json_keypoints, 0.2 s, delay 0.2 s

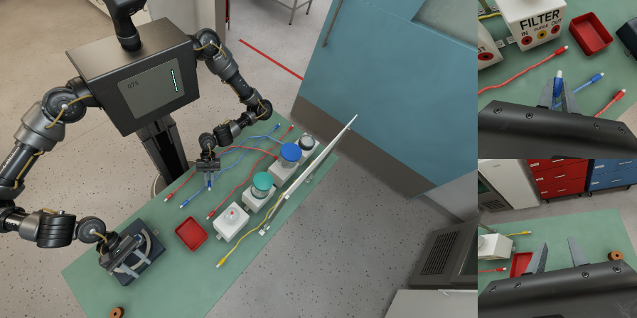R 546 -364 238, 73 17 -67, 23 -97 0, 40. L 381 24 91, 51 -37 -78, -58 -81 1, 16. Base. Camera 767 -183 1077, -35 36 -87, 64 77 6
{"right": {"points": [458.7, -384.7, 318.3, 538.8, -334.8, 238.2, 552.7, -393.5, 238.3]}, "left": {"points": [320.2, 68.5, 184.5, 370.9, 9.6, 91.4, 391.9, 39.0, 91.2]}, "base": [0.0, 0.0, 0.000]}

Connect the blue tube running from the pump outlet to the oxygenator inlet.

{"right": {"points": [458.8, -384.7, 318.2, 538.9, -334.8, 238.1, 552.8, -393.5, 238.2]}, "left": {"points": [339.9, 116.4, 188.0, 409.0, 85.9, 94.3, 414.7, 105.1, 94.3]}}
